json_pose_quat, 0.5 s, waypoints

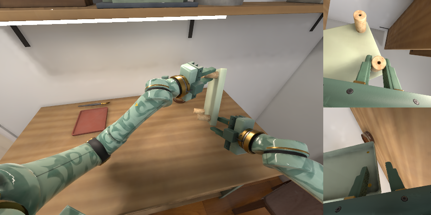R 528 -71 133, 66 60 -45, -50 -8 -86, 35. L 598 -6 293, 78 -63 1, -2 -1 100, 22. Base. Head 19 43. Camera 179 27 497, 69 24 -68, 32 -95 0
{"right": {"position": [0.528, -0.071, 0.133], "rotation": [0.504, -0.722, 0.451, -0.146], "gripper": 0.035}, "left": {"position": [0.598, -0.006, 0.293], "rotation": [0.637, 0.638, 0.298, 0.313], "gripper": 0.022}, "base": [0.000, 0.000, 0.000], "head": [0.331, 0.752]}

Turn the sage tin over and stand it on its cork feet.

{"right": {"position": [0.529, -0.062, 0.132]}, "left": {"position": [0.598, -0.006, 0.294], "rotation": [0.638, 0.637, 0.298, 0.313], "gripper": 0.000}}
